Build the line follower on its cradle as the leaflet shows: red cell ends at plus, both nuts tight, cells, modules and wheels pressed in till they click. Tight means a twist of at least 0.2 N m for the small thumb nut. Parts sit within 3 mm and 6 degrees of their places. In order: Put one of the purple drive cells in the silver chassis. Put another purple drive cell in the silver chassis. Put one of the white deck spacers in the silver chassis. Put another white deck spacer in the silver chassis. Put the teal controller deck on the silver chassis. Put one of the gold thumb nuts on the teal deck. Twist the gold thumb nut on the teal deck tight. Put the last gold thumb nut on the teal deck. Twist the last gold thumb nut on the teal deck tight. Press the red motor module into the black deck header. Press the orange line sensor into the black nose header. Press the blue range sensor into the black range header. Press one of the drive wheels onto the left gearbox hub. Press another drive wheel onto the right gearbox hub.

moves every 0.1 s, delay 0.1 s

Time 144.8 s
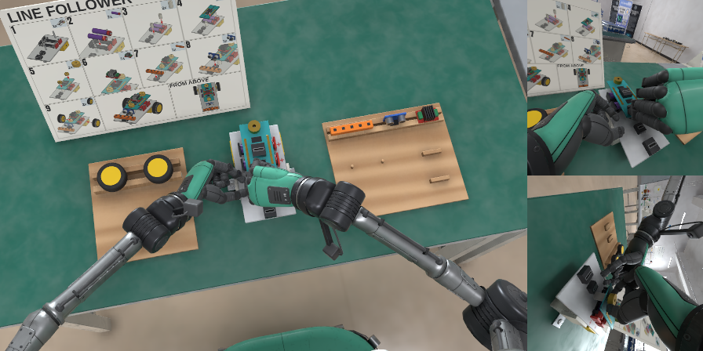C571 R498752339490571570401500487008t514530624i515562625m507544565r491541557l479540553e596742272 L486762335575566505507500400004t516467625i515440626m506456574r490460566l479461559e404708242

R498500500500516500500 Lt492501499
R498500500500516499500m500501498r499501499
R498500501500515499500
R499500501500512500500
R499500500500507500500r500502499l500501499
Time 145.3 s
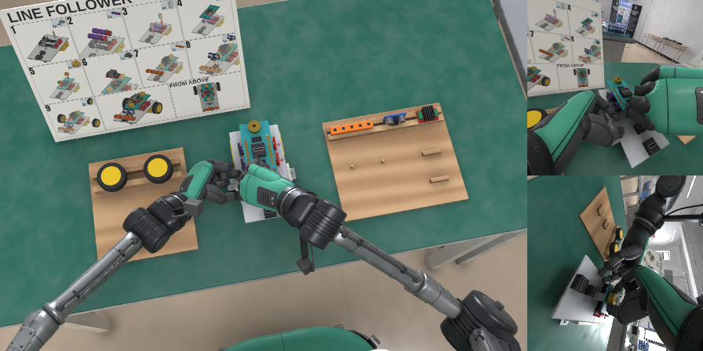C571 R497752339506571570400500509008t514530624i515562625m507545562r490542556l479541551e588746268 L486762335575566506507500400004t516467624i516440625m506456574r490460566l479461559e404708242

Rt505536484i506469485
Rt506537483i507468484
Rt506538482i507466483
R500500500500501500500t506537483i507468484 Lt492500500
R499500501500505500500t506538482i507466482 Li500499500
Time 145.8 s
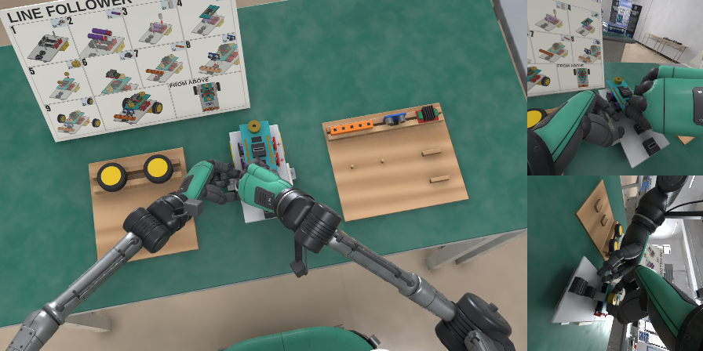C571 R497752339508571570401500512008t514531624i515562625m507545562r490543556l478542551e587747268 L486762335575566506507500400004t516467624i516440625m506456574r490460566l479461559e404708242

R499500501500510500500
R498500501500513499500
R498501501500514499500 Lt492500499
R498500501500514500500e485501501
R498500501500515500500e489497508
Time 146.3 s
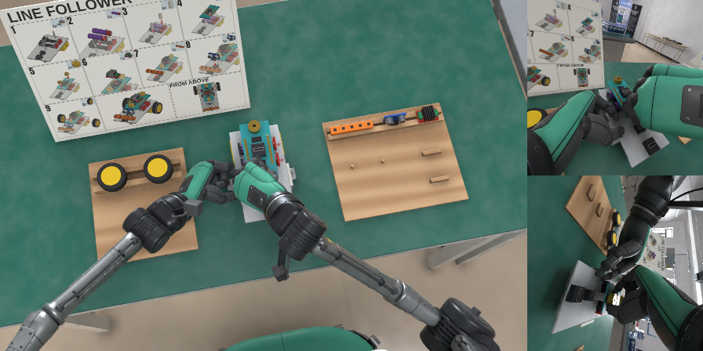C571 R497752339522571567405500532008t515531624i515562625m507545562r490543556l478542551e580748266 L486762335575566505507500400004t516467624i516440625m506456574r490460566l479461559e404708242

R498500501500515500500e491494512 Li499499500
R499500501500514499500e491493513
R499500501500514499500e490493514
R499500502500513500500e490493514
R499500501500509500500
